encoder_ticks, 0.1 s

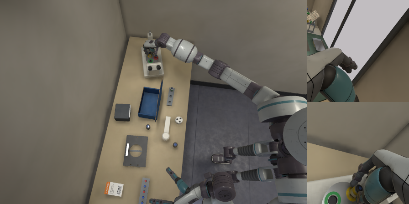R joints 63 50 -7 49 35 -61 9, 781 -846 107, 1 0 -100, 82 -57 1, 0, tips 8 43 154, 36 70 155, 9 55 88. L joints 83 35 -29 133 20 -115 120, 689 180 578, 78 -42 -47, -47 -88 1, 119, tips 21 14 152, 30 -130 154, 6 -130 154. Torso joints 493. Base. Camera 709 177 1518, 2 -38 -92, -100 -2 -2
2769,2618,1969,2604,2447,1358,2153,0,8,43,154,36,70,155,9,55,88,2990,2446,1719,3562,2271,743,3415,119,21,14,152,30,-130,154,6,-130,154,493,0,0,2048

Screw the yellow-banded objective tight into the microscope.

2770,2617,1969,2603,2447,1358,2153,0,20,49,152,31,65,152,9,55,88,2990,2446,1719,3562,2271,743,3415,119,21,14,152,30,-130,154,6,-130,154,493,0,0,2048
